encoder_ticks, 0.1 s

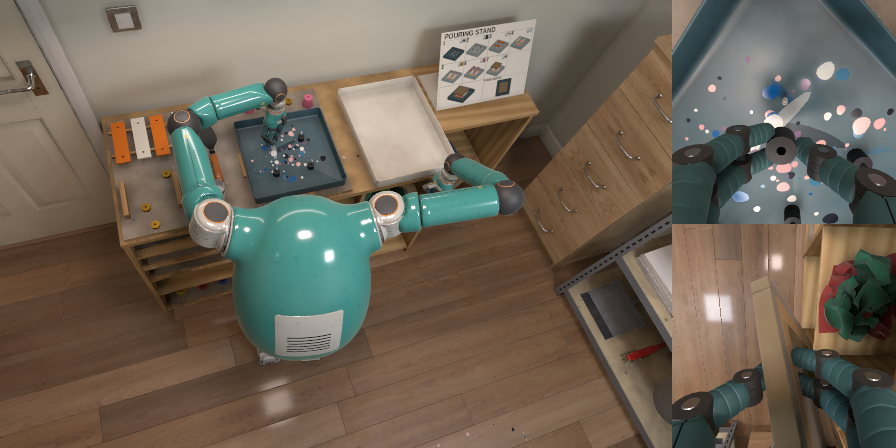R joints 107 119 -124 114 92 -51 -3, 302 -528 -14, 1 0 -100, 96 27 1, 9, tips 0 -13 144, 12 13 145, -12 12 146. L joints 105 41 -72 88 -90 91 29, 518 43 96, -1 0 -100, 76 -65 -1, 14, tips 0 16 145, 12 -16 146, -12 -14 146. Torso joints 422. Base. Camera -519 127 1476, 44 -17 -88, -12 -98 13
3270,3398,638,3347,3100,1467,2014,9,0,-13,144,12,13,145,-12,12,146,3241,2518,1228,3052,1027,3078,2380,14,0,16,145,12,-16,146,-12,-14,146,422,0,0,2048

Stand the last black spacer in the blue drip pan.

3270,3399,638,3349,3097,1466,2017,0,0,6,135,12,-7,136,-12,-2,139,3236,2527,1228,3038,1026,3076,2355,0,0,1,139,12,-3,142,-12,-2,141,422,0,0,2048
